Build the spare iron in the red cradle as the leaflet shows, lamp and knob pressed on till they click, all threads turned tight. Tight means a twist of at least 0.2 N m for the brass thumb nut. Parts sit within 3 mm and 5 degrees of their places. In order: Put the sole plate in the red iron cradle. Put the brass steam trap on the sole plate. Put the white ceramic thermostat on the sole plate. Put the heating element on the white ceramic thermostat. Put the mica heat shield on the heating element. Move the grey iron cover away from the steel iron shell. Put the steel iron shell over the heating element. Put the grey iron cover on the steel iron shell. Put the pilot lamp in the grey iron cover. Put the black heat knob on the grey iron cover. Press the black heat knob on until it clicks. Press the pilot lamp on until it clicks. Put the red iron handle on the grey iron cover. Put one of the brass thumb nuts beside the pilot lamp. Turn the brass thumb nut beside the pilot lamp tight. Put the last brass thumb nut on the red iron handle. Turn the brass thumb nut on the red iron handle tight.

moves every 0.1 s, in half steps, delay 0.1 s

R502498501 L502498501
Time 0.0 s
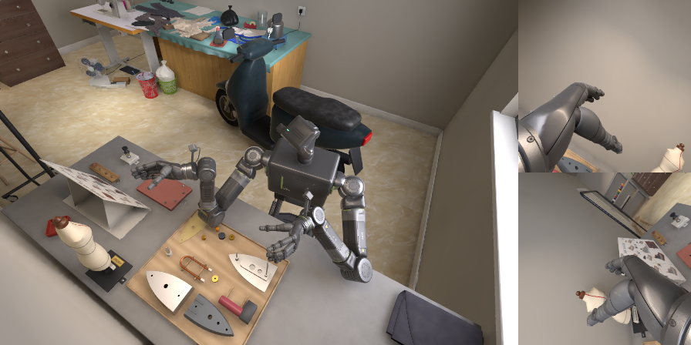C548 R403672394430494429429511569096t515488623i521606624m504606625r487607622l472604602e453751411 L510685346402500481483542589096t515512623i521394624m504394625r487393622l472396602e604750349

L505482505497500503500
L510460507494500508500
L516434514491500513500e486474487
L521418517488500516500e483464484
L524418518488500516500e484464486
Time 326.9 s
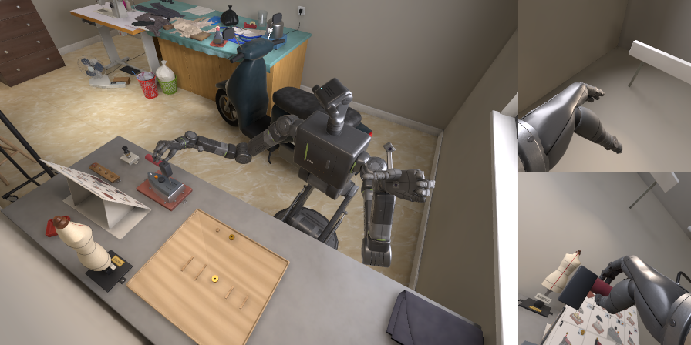C548 R389716458450536421481407470025t516526624i524566625m506566625r490543556l478542551e485751513 L577607344420456459440559554096t515512623i521394624m504394625r487393622l472396602e612718351

hold
hold
hold
hold
R501494502
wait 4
R502502501
R502506501
R502510501
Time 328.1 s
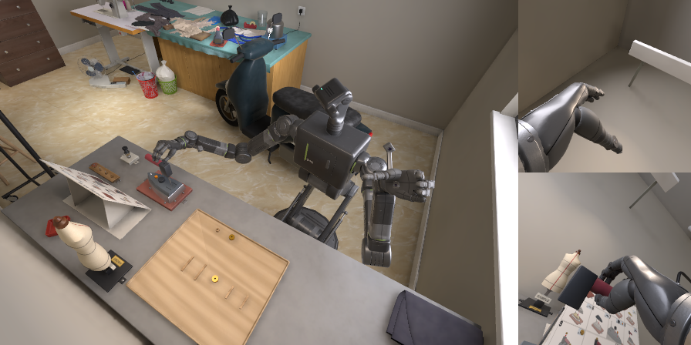C548 R389716459450536421481407470025t516526624i524566625m506566625r490543556l478542551e485751513 L577607343420456459440559554096t515512623i521394624m504394625r487393622l472396602e612718351

R504508499
R504508499
R504508499
R502508501
R502508501
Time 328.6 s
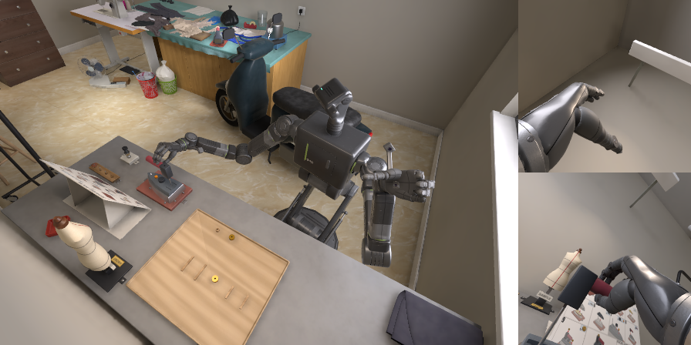C548 R389719459450536421481407470025t516526624i524566625m506566625r490543556l478542551e486752512 L577607343420456459440559554096t515512623i521394624m504394625r487393622l472396602e612718351

hold
hold
hold
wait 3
R499510498500494500500
R499524496502490499500
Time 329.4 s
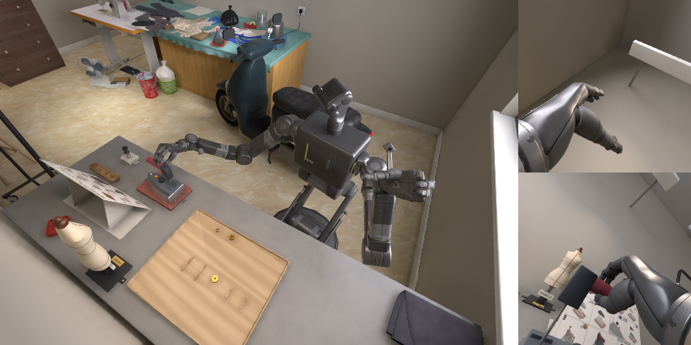C548 R389721459450536421481407470025t516525624i524566625m506566625r490543556l478542551e487752512 L577607343420456459440559554096t515512623i521394624m504394625r487393622l472396602e612718351

R497534497502488499500
R499536496503488497500m500487495
R499536498501490498500
R501536498
R502534499
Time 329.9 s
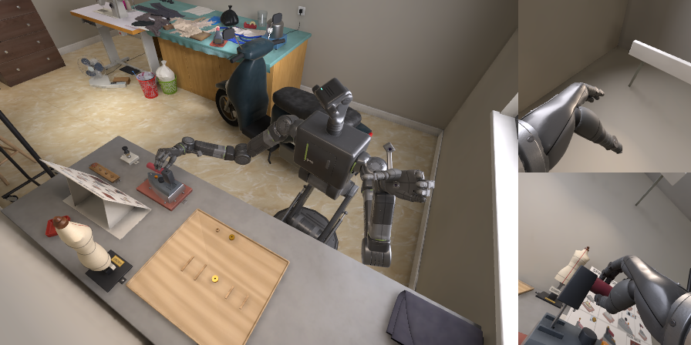C548 R389729458458538417483407466025t516525624i524566625m507566625r490543556l478542551e484750511 L577607343420456459440559554096t515512623i521394624m504394625r487393622l472396602e612718351

R504530499
R502518501
hold
hold
hold
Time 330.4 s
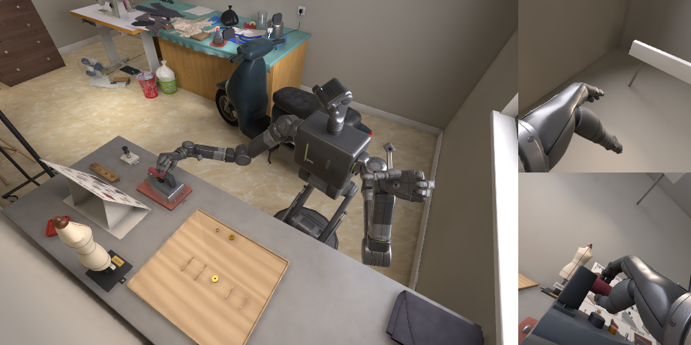C548 R388736458459538417483407466025t516525624i524566625m507566625r490543556l478542551e485751509 L577607343420456459440559554096t515512623i521394624m504394625r487393622l472396602e612718351

hold
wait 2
R504496501500502500500
R505498503501506502500
R507498502502508501500
R507498502502508501500
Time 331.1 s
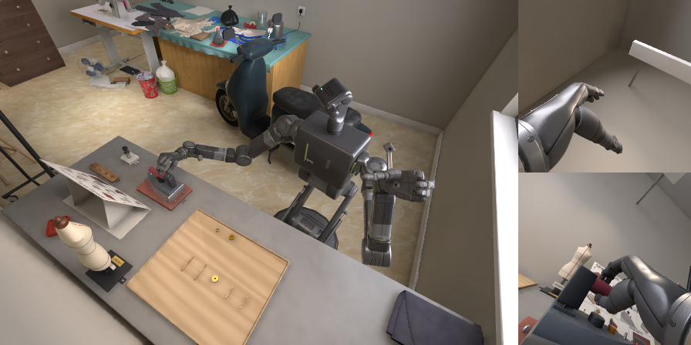C548 R389736458457538418482407467025t516525624i524566625m507566625r490543556l478542551e486752510 L577607343420456459440559554096t515512623i521394624m504394625r487393622l472396602e612718351

R505500503501508502500
R504504501t502531488
R502506501
R502506499
R502506499
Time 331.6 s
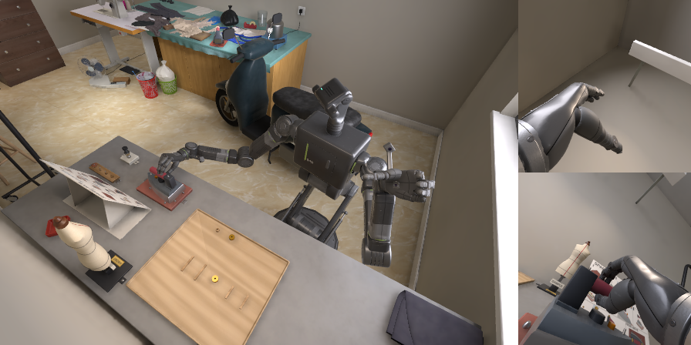C548 R389737458453538420482407467025t516526624i524566625m507566625r490543556l478542551e489754509 L577607343420456459440559554096t515512623i521394624m504394625r487393622l472396602e612718351

hold
R502498501
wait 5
Rt501516496i499492498m499493498
Rt500499500i500499500m500499500
Ri500501500m500501500
Rt500499500i500502500m500502500
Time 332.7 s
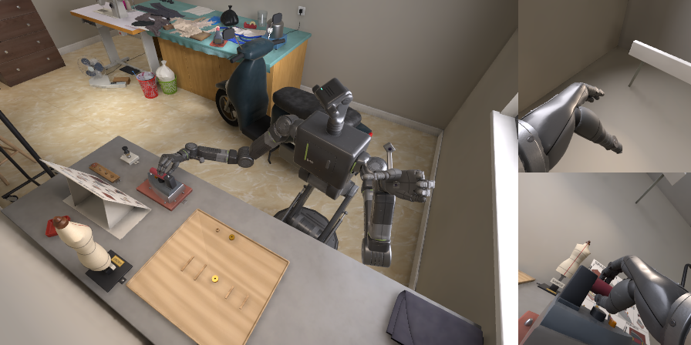C548 R389738458453538420482407467027t516525624i524566625m507567625r490543556l478542551e489755509 L577607343420456459440559554096t515512623i521394624m504394625r487393622l472396602e612718351

Rt500499500i500502500m500502500
Rt500498500i500503500m500503500
R502498499t500495500i500506500m500505500r500499504l500498503
Rt499496500i500505500l500499503
Rt499498500r500498507l501498506
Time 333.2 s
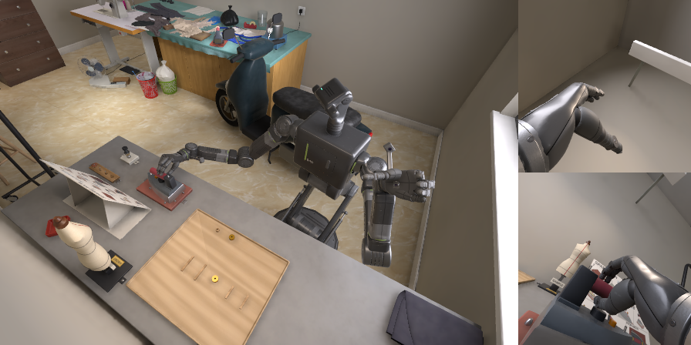C548 R389738458453538420482408467036t516520624i524572625m507572625r490542558l478541552e489755509 L577607343420456459440559554096t515512623i521394624m504394625r487393622l472396602e612718351

Rl500500504
Rm499501500r500500504
Rr500500502l500500502
R502496501r500500502
R502494501
R507490509l501500501
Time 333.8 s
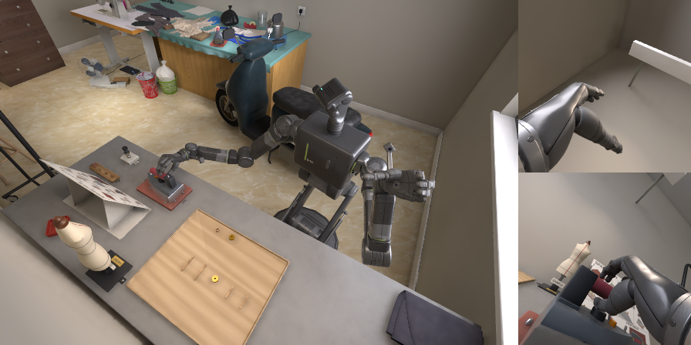C548 R389738458453538420482407467040t515519624i524574625m506574626r490541564l478540558e489755509 L577607343420456459440559554096t515512623i521394624m504394625r487393622l472396602e612718351

R517484524r500499501
R526476540
R533464549l500499501
R530456546
R522456533
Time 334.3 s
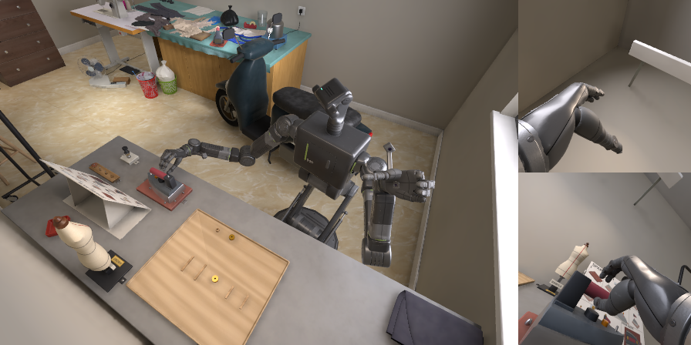C548 R393734465453538420482408467040t515519624i524574625m506574626r490540566l479540559e491756514 L577607343420456459440559554096t515512623i521394624m504394625r487393622l472396602e612718351

R511466516
R505482505
hold
R502498499
hold
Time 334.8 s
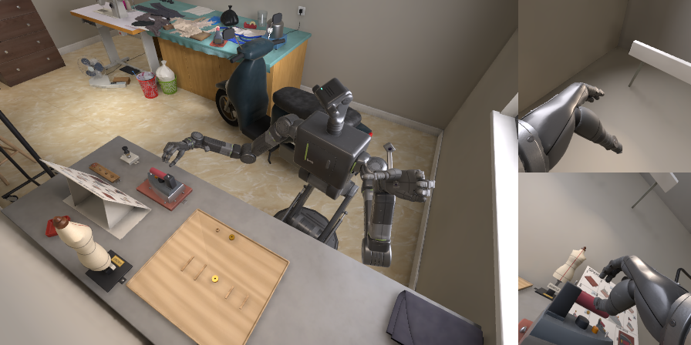C548 R396728469453538420482408467040t515519624i524574625m506574626r490540566l478539559e492756518 L577607344420456459440559554096t515512623i521394624m504394625r487393622l472396602e612718351

hold
Rt500497501i499505501m500496498
Rt500488502i497515502m499483487
Rt500477500i495525500m499471467
Rt500473498i494526497m500475458
Rt500479497i493517496m501487464
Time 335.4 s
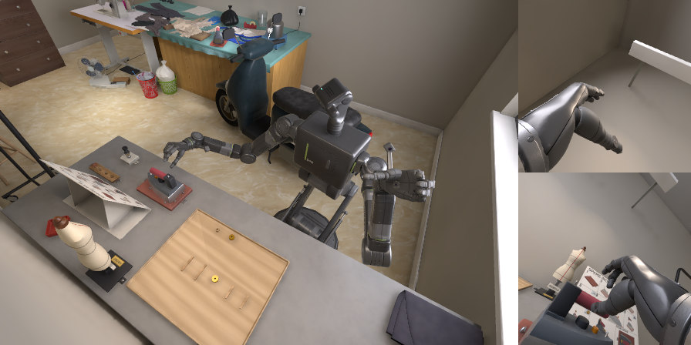C548 R396728469453538420482407467053t515504626i521593627m505550603r490540566l478539559e492756518 L577607344420456459440559554096t515512623i521394624m504394625r487393622l472396602e612718351

Ri496508498m501497484
Rm501498493
Rm500500496
hold
R502492499t500502501i499498501
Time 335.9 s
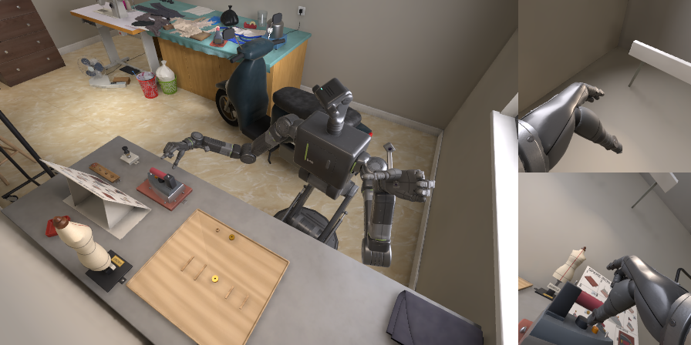C548 R396728469453538420482407467072t515488623i515606624m506543575r490540566l478539559e492756518 L577607344420456459440559554096t515512623i521394624m504394625r487393622l472396602e612718351

R503472497502500499500t500508502i499492502
R509448489503500497500t500512501i499489501
R523438462509500493500t500513501i500488501
R537446433514500492500t500510500
R548474412520500488500i501492499e499490532
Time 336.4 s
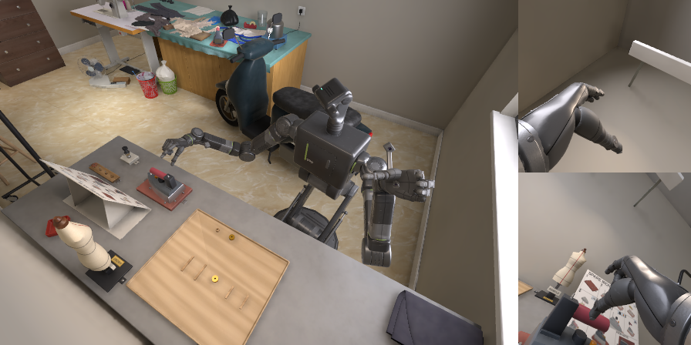C548 R398719465454542422479409463053t515499624i515592626m506544574r490540566l478539559e491754521 L577607344420456459440559554096t515512623i521394624m504394625r487393622l472396602e612718351

R552500404521500488500i500491500e499492527
R553522400523500485500t500501498i500490500e498494515
R553524400521502486500t500507499i500488500e495496495
R551526402521502486500t500511500e490500480
R553526402521500486500t500511500e487502462
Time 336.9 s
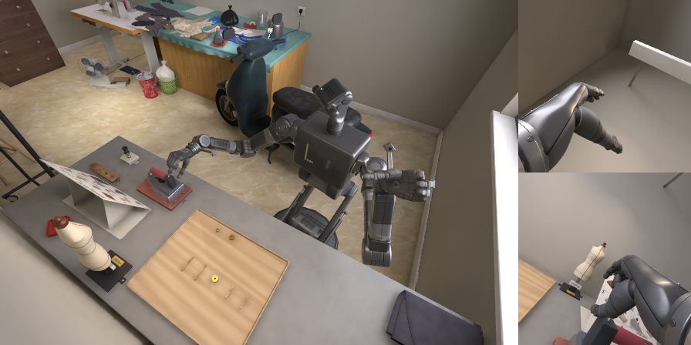C548 R410722441459561432469421447038t515508624i515577626m506544574r490540566l478539559e490752525 L577607344420456459440559554096t515512623i521394624m504394625r487393622l472396602e612717351

R553528400523500485500t500511500e487506446
R551526402521500488500t501505500i501491499m500500499e489506432
R551528400523502487500t501499500i500499500m501500500
R551528402523502485500t500502500m500500501
R551526402521502486500m500500501
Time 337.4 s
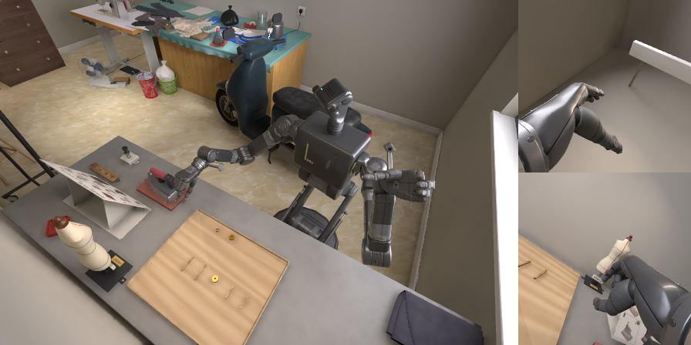C548 R423730417467577446460436434025t515517624i516571625m506543574r490540566l478539559e488754511 L577607343420456459440559554096t515512623i521394624m504394625r487393622l472396602e612717351

R551528402521500486500
R551528400523500487500
R549528403523500487500
R551528402521500486500
R551530402521500486500
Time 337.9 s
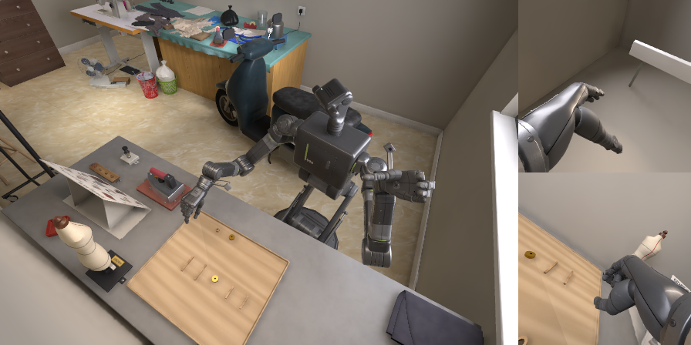C548 R436739394477589462453455424023t515520624i515573626m506543575r490540566l478539559e486752490 L577607343420456459440559554096t515512623i521394624m504394625r487393622l472396602e612717351

R551528402521502486500
R553528402523500487500
R553528402521500488500e503452416
R553530400521500488500e489434426
R548530405521502486500e486424429
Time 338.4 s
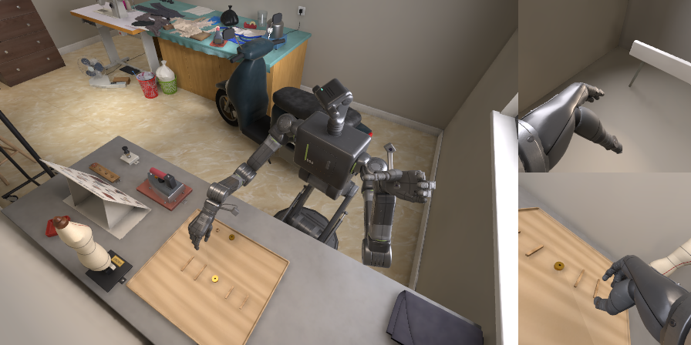C548 R449747369488597480449476417023t515520624i515573626m506543575r490540566l478539559e489744467 L577607343420456459440558554096t515512623i521394624m504394625r487393622l472396602e612717351

R548530405521502486500e507424415
R545534408519502486500
R544538413517500487500
R534540436514500490500e540438428
R522538460509500493500e527452455
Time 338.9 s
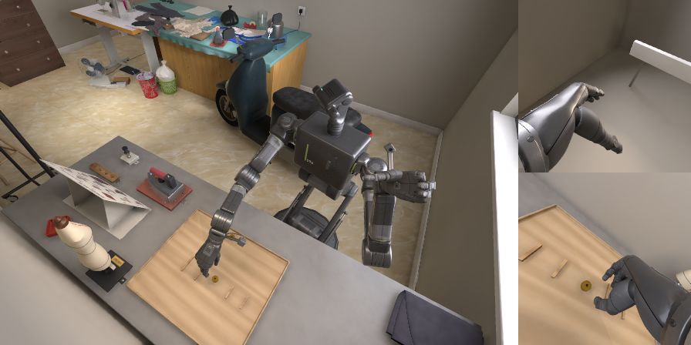C548 R461756347499600498446497416023t515520624i515573626m506543575r490540566l478539559e493726446 L578607343420456459440558554096t515512623i521394624m504394625r487393622l472396602e612717351

R508524485e512478482
Re503492495
R501500502
hold
hold
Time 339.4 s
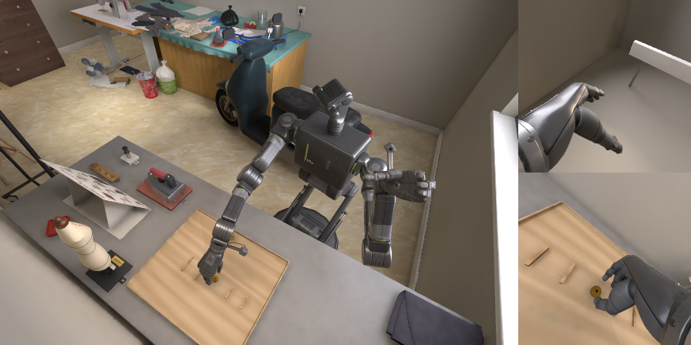C548 R463760344501600500446501416023t515520624i515573626m506543575r490540566l478539559e496720440 L577607343420456459440559554096t515512623i521394624m504394625r487393622l472396602e612717351

hold
R501498504
hold
hold
hold
hold
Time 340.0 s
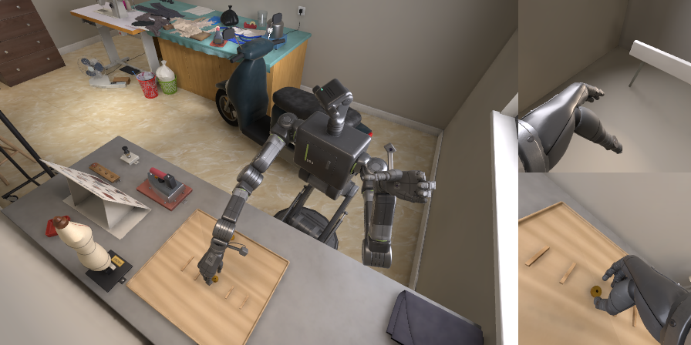C548 R463760344501600500446500416023t515520624i515573626m506543575r490540566l478539559e496720440 L578607343420456459440559554096t515512623i521394624m504394625r487393622l472396602e612717351

hold
R497498505
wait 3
R499516504
R498534507501500502500e497506505
R500540506e495506505
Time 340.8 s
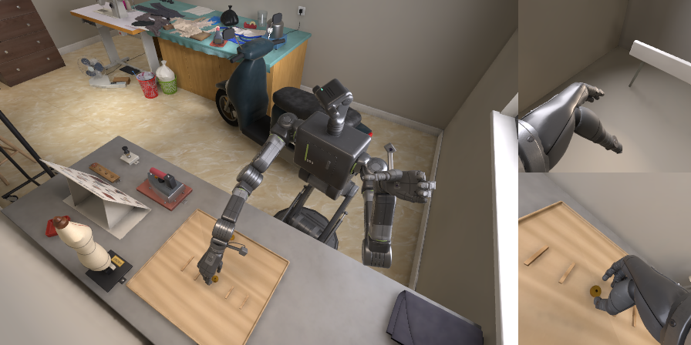C548 R462761344501600500446500416023t515520624i515573626m506543575r490540566l478539559e496720441 L578607343420456459440559554096t515512623i521394624m504394625r487393622l472396602e612717351

R497526505e495500504
R501512502
R501502502
hold
hold
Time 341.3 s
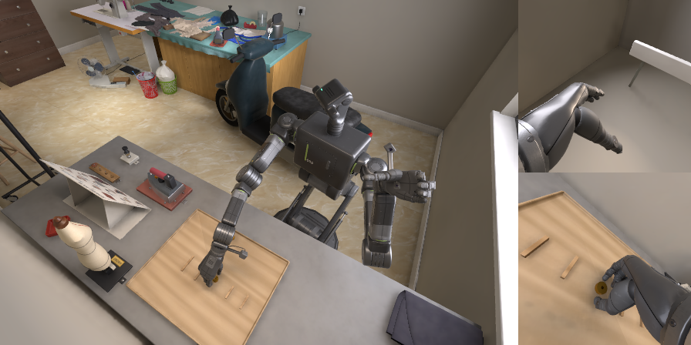C548 R462768345500600501446500416023t515520624i515573626m506543575r490540566l478539559e495721441 L577607343420456459440559554096t515512623i521394624m504394625r487393622l472396602e612717351

hold
Rt500505500i499495500
hold
Rt500505500i500494500
Rt500505500i500494500
Rt500504500i500494500
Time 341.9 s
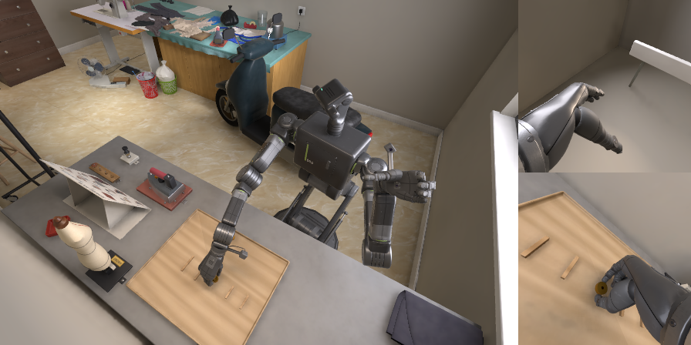C548 R462768344500600500446500416015t515525624i515568626m506543574r490540566l478539559e495721441 L578607343420456459440559554096t515512623i521394624m504394625r487393622l472396602e612717351

Rt500504500i500494500
Rt500501499i500497499
Rt500507498i501492497m500500499r500500499l500500499
Rt501514496i502486495m500500497r500500497l501500497
Rt502518495i503484495
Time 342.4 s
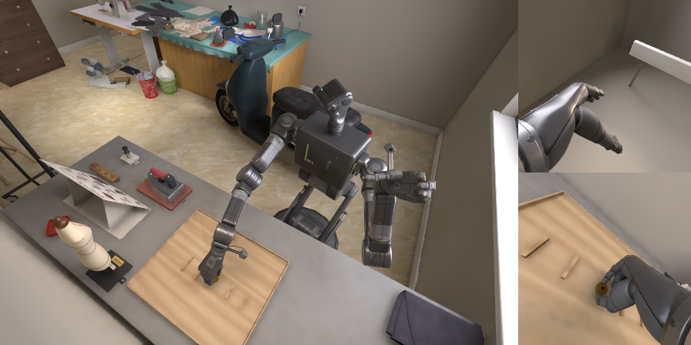C548 R462768344500600500446500416011t515527624i515563625m506544574r490540565l478539559e495721441 L578607343420456459440559554096t515512623i521394624m504394625r487393622l472396602e612717351

Rm500500497r500500497
Rt502512497i501490497m500500497r500500497l501501498
Rt502507499i500494499m500500497l501501498
Rm500500497r500500497l500500498
Rm500500497r500500497l500500498
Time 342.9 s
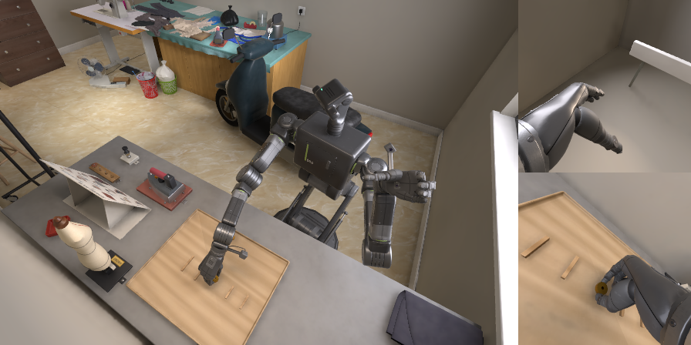C548 R462768344500600500446500416011t515528624i515564625m506544569r490540561l479540555e495721441 L578607343420456459440559554096t515512623i521394624m504394625r487393622l472396602e612717351

R499496504m500500497l500500498
R496484509
R491470519i501493498m500500497r500501499l500501499
R475460544
R458460570
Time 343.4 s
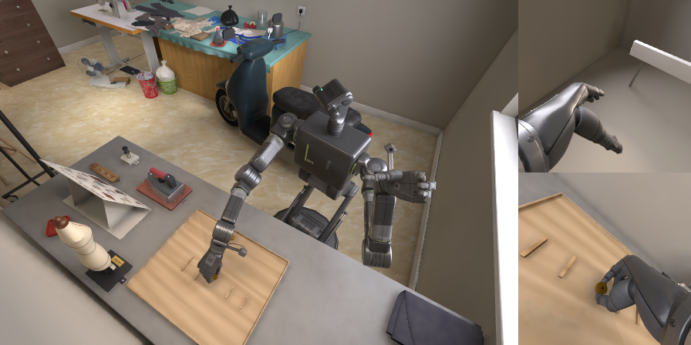C548 R461764346500600500446500416011t515528624i515564626m507544565r490540558l479540553e493721443 L578607343420456459440558554096t515512623i521394624m504394625r487393622l472396602e612717351

R445458591t501508498m500501499r499501499l500501499
R442456597499502498500t501510497i502491497m500501499
R442460597t501512497i502489497l500501499
R447468592t501513496i502487496r500501499
R457488575500500500500t502515496i502486496m500500499l500500499
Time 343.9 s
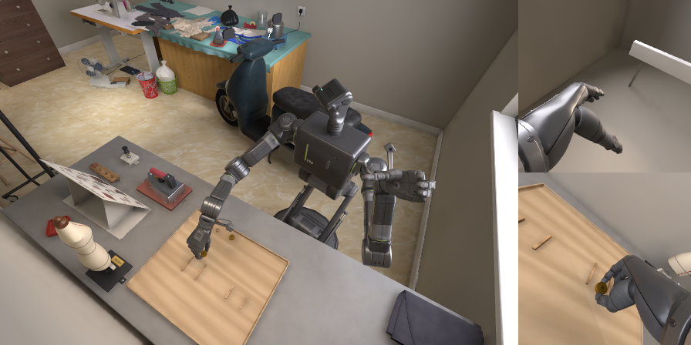C548 R448755368500600500445500416011t515529624i516563625m507545563r490541557l478542552e480727460 L577607343420456459440559554096t515512623i521394624m504394625r487393622l472396602e612717351

R469504552t502516495i502484495r500501499
R485512527t501511497i501489497r500501499
Rt501506498i500494498
R501498502r500501500
Rm500500501
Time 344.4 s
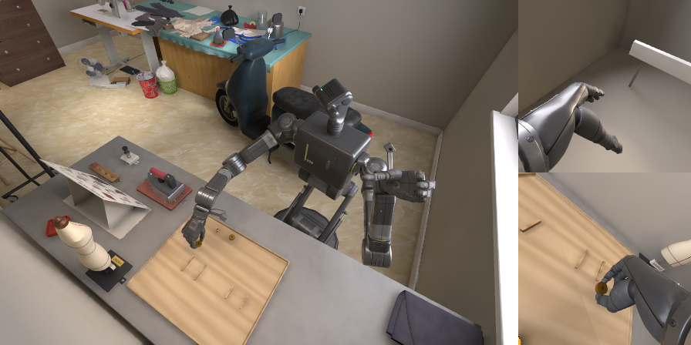C548 R442756377500600500445500416011t515528624i515564625m507545563r490542556l478542551e476730470 L577607343420456459440559554096t515512623i521394624m504394625r487393622l472396602e612717351

Rl501500501
hold
B500499500
B502491500
B505477499
B508461498
B511450498
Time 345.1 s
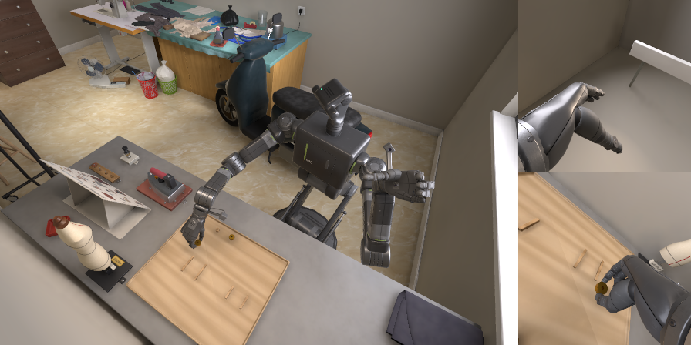C548 R440755378499600500445500416011t515528624i515564625m507545563r490543557l479542551e473729472 L576608344420455459440558555096t515512623i521394624m504394625r487393622l472396602e608717353

B512446498
B511450498
B509459498
R513492496501500502500 B506474499
R510494497
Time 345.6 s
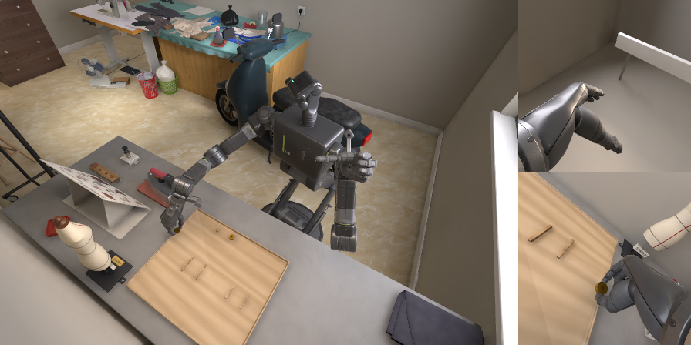C548 R415756393501600499445500417011t515528624i515564625m507545563r490543557l479542551e450730486 L549607359420456460441559555096t515512623i521394624m504394625r487393622l472396602e585717366

hold
hold
hold
hold
hold
